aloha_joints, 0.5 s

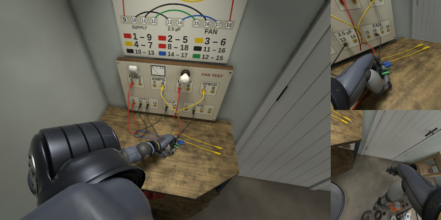R joints -9 4 -6 139 0 -101 1, 360 -193 160, -14 -6 -99, 98 10 -14, 96, tips 15 -12 123, 21 106 124, 4 106 125, -13 107 122, -28 104 102. L joints -27 29 0 99 19 -11 41, 420 338 5, 42 -33 -84, -88 -38 -29, 6, tips 18 -32 106, 18 -62 108, 6 -43 74, -10 -40 66, -21 -39 60. Torso joints 815. Base. Head 49 46. Camera 102 61 728, 46 53 -72, 76 -65 0
[-0.476, 0.513, 0.007, 1.725, 0.325, -0.187, 0.715, 0.06, 0.018, -0.032, 0.106, 0.018, -0.062, 0.108, 0.006, -0.043, 0.074, -0.010, -0.040, 0.066, -0.021, -0.039, 0.060, -0.162, 0.067, -0.107, 2.427, 0.001, -1.755, 0.010, 1.00, 0.015, -0.012, 0.123, 0.021, 0.106, 0.124, 0.004, 0.106, 0.125, -0.013, 0.107, 0.122, -0.028, 0.104, 0.102, 0.815, 0.000, 0.000, 0.000, 0.860, 0.799]

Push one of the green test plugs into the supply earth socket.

[-0.465, 0.704, -0.115, 1.707, 0.448, -0.154, 0.754, 0.07, 0.018, -0.031, 0.107, 0.017, -0.062, 0.108, 0.006, -0.043, 0.074, -0.010, -0.040, 0.066, -0.021, -0.039, 0.059, -0.161, 0.067, -0.108, 2.426, 0.000, -1.757, 0.010, 1.00, 0.015, -0.012, 0.123, 0.021, 0.106, 0.124, 0.004, 0.106, 0.125, -0.013, 0.107, 0.122, -0.028, 0.104, 0.102, 0.815, 0.000, 0.000, -0.001, 0.857, 0.798]
